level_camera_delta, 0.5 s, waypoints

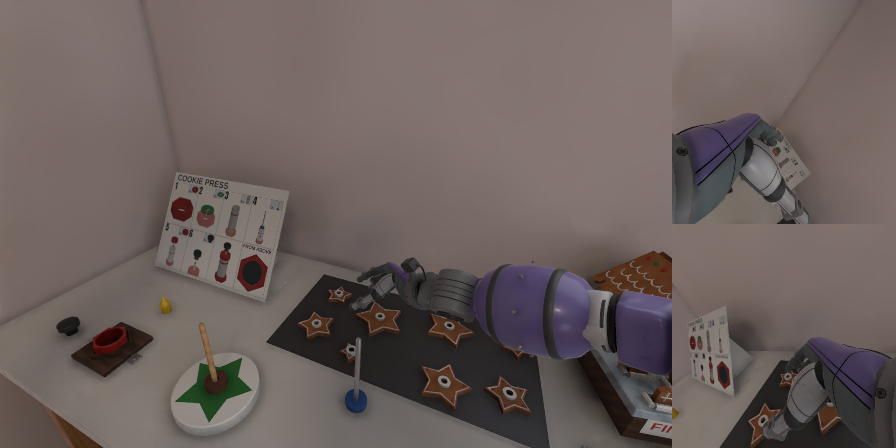R 50 421 541, -80 57 17, 21 0 98, 54, tips 15 0 125, 15 94 126, 6 43 74, -10 40 66. L -314 -46 259, 64 40 65, 72 0 -70, 96, tips 15 12 123, 21 -106 124, 4 -106 125, -13 -107 122. Base. Camera 549, 0 44 90, 100 0 0

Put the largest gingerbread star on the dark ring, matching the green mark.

R600575534498500492501t500500500i500500500m500500499r500500500 L500500500 B500500500
